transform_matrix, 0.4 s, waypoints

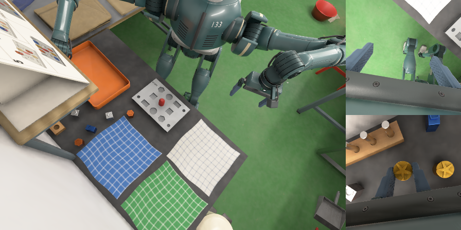R 545 -491 57, 41 -28 -87, -55 -83 0, 33. L 356 270 237, 0 0 -100, 0 -100 0, 110. Base. Camera 769 12 800, -39 2 -92, -33 93 16
right matrix: 0.723 -0.554 0.412 0.545 -0.481 -0.832 -0.276 -0.491 0.496 0.002 -0.869 0.057; gripper: 0.033
left matrix: 1.000 0.000 0.000 0.356 0.000 -1.000 0.000 0.270 0.000 0.000 -1.000 0.237; gripper: 0.110
base: 0.000 0.000 0.000

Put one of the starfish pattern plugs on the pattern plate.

right matrix: 0.761 -0.483 0.433 0.535 -0.419 -0.876 -0.239 -0.434 0.495 0.001 -0.869 0.083; gripper: 0.028
